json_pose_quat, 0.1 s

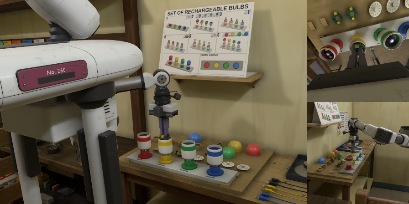R 662 52 961, 0 -1 -100, 0 -100 1, 7. Base. Camera -325 -634 1378, 78 58 -23, 58 -81 -6
{"arm": {"position": [0.662, 0.052, 0.961], "rotation": [0.003, 1.000, 0.001, -0.002], "gripper": 0.007}, "base": [0.000, 0.000, 0.000]}

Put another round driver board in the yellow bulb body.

{"arm": {"position": [0.662, 0.052, 0.953], "gripper": 0.009}}
